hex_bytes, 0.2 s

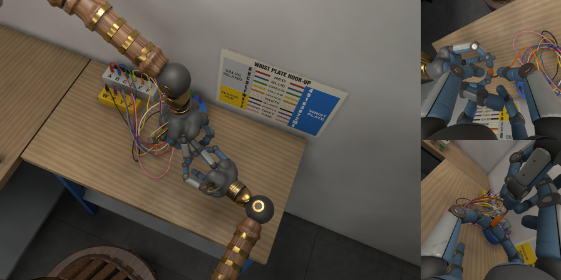R -16 1053 482, -72 17 67, 68 0 73, 7, tips 0 -13 161, 121 0 175, 0 14 161, -115 0 177. L -19 984 484, 13 99 -12, -99 12 -3, 44, tips 0 32 179, 31 0 179, 0 -32 179, -32 0 178. Base. Camera 1243, 4 89 45, 100 -5 0

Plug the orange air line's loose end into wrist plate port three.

800800800800800800FFF8008008008008008008008008008008008007F58038D881D8367FCC67800800800800800800800800800800800800800800800
